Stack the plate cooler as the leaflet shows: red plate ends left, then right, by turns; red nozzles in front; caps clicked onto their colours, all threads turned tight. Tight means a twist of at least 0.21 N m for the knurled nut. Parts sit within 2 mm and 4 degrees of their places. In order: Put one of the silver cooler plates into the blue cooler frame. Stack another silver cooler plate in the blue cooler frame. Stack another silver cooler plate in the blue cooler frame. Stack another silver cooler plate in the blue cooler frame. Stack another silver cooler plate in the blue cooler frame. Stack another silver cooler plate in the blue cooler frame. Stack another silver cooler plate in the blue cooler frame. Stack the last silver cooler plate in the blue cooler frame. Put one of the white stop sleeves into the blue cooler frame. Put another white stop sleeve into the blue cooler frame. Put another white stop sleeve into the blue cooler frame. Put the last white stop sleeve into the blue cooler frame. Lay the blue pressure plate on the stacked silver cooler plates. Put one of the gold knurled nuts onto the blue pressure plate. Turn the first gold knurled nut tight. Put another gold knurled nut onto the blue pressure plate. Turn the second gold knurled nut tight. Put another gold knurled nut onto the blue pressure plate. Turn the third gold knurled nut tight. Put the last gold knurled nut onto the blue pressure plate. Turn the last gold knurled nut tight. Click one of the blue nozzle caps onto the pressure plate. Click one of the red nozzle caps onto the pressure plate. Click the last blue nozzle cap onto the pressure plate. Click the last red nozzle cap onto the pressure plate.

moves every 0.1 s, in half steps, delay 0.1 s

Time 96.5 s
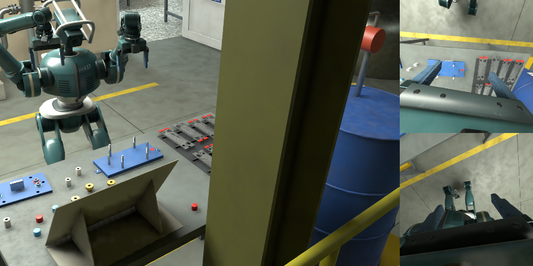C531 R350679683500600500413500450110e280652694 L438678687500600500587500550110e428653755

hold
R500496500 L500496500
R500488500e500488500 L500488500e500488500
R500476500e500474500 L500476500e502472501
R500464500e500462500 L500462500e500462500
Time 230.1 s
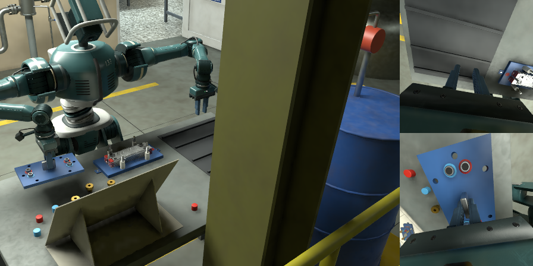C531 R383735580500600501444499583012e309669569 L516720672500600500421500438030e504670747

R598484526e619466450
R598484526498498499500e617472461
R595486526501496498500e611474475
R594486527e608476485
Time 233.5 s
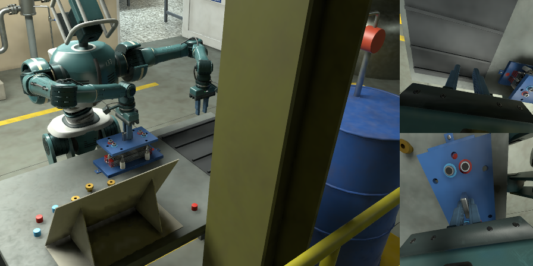C531 R440735633500600500437500578012e395660575 L516720672500600500422500438030e504669747

R502502494e498502499
R500504500e500502500
R499504502e502502501
R499502502e502502501
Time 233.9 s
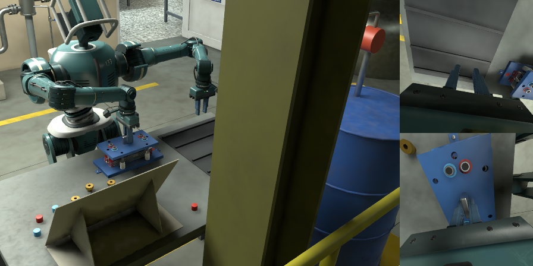C531 R440737632500600500437500578012e395661575 L516720672500600500422500438030e504670747

R499500502502500501500
hold
hold
R499494502
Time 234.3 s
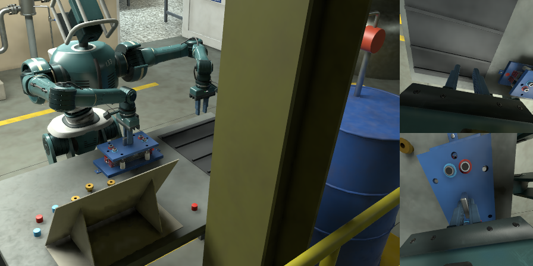C531 R440738632500600500437500578012e395662575 L516720672500600500422500438030e504670747

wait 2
R499498502
R499506502
R499514502
R499518502
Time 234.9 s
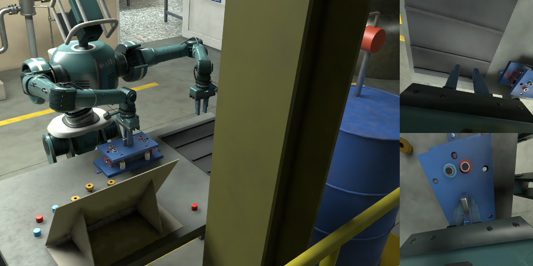C531 R440741632500600500437500578012e395663575 L516720672500600500421500438030e504670747

R499514502
R499510502500500500500
R499504502
R499502502
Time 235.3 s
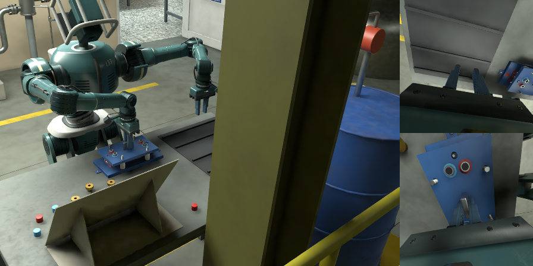C531 R440744632500600501437499578012e396665575 L516720672500600500421500438030e504670747

hold
hold
R500494500500500500500
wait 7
R500500500500500500518
hold
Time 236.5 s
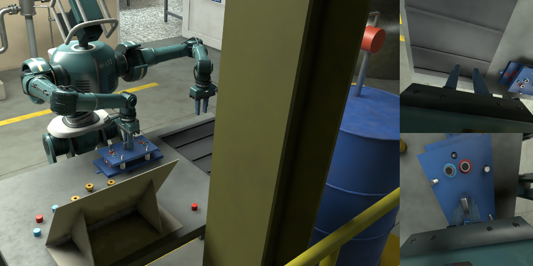C531 R440744632500600501437499578014e396665575 L516720672500600500422500438030e504670747

hold
hold
R497498500
R497488500498500499500
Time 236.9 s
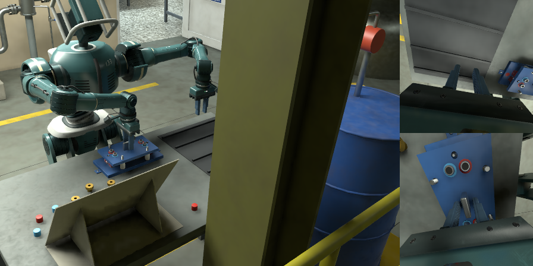C531 R440744632500600501437499578030e396665575 L516720672500600500421500438030e504670747

R497474500
R498452496498496499500
R496440486500490500500
R489460460500474500500
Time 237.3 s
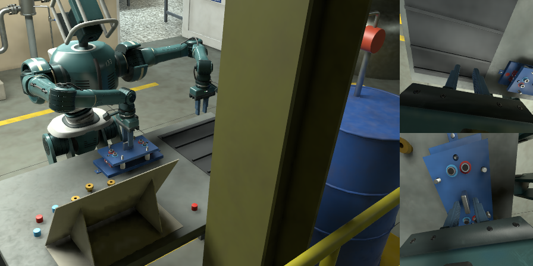C531 R440734631500600500434500575030e393660574 L516720672500600500422500438030e504670747

R483490432499458502500
R478516404499440502500
R473530385499426502526
R469534377499420502500
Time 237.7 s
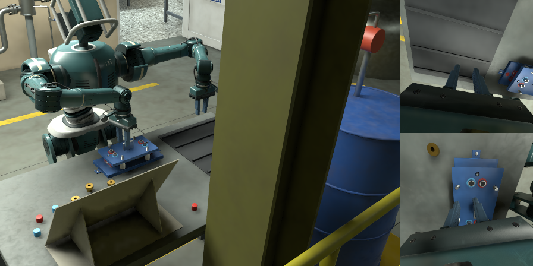C531 R436735614501600500412501548030e377663565 L516720672500600500422500438030e504670747

R472534379499422502500
R474532396499432502500
R480526420499448502500
R489522450499466502500e474506494
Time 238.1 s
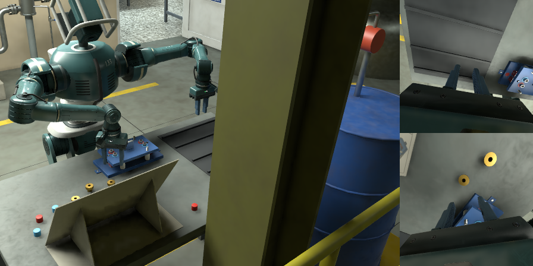C531 R430742590500600500400500497056e362668560 L516720672500600500421500438030e504670747

R495518475498482499500e488500498
R498514490e496504499
R500508497
R502504501
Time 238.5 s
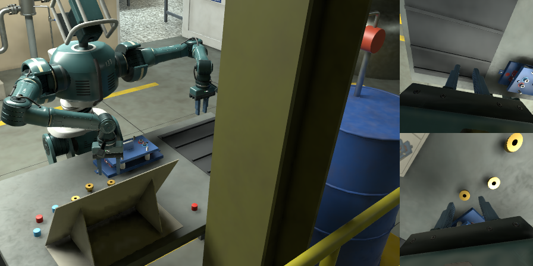C531 R429746585501600499401501485056e360669559 L516720672500600500422500438030e504670747

hold
hold
hold
hold
R501506498502500501488
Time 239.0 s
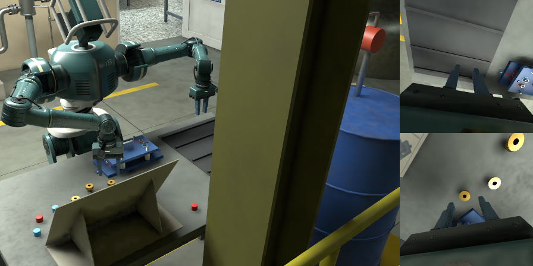C531 R429746585501600499401501485055e361669559 L516720672500600500421500438030e504670747

R501512498
R504520498
R505524497500500503500
R505526497
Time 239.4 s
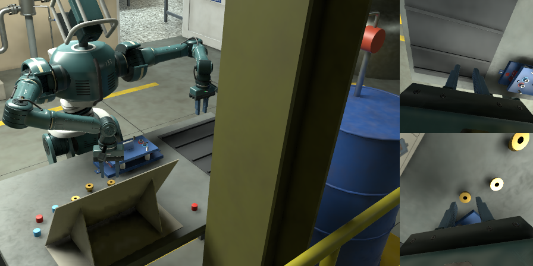C531 R430750585500600500401500485044e362671559 L516720672500600500421500438030e504670747

R503526500
R500528500
R500528500
R500520500
